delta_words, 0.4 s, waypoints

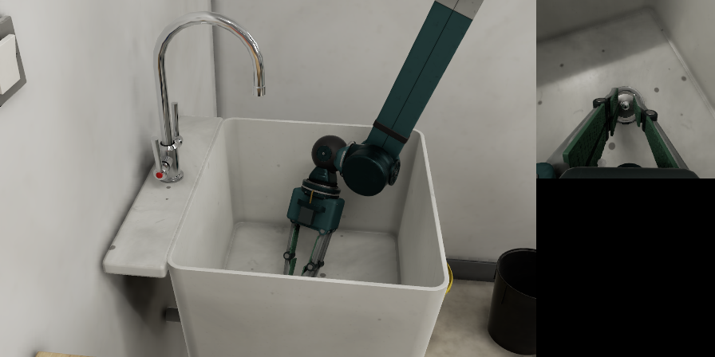R 66 976 1040, -24 88 -41, -86 0 50, 32. Camera 1018, 0 55 83, 100 0 0

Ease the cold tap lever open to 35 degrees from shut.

R left 16 up 154 away 19 cw 12 open 1
